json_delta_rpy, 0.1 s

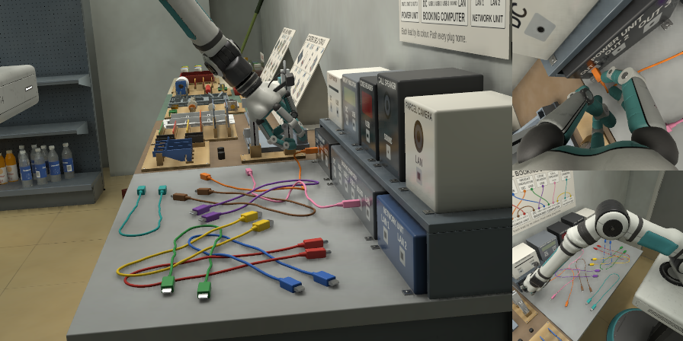R 703 378 74, 64 0 -77, -77 7 -64, 40, tips 0 28 100, 21 -7 147, 17 23 147, -17 23 147, -21 -7 146. Base. Camera 523 -1233 379, 5 97 -23, 100 -6 -7

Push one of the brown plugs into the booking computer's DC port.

{"arm": {"position": {"x": -7.0, "y": 0.2, "z": 4.2}, "rotation": {"roll": 4.4, "pitch": 1.1, "yaw": -6.8}}}
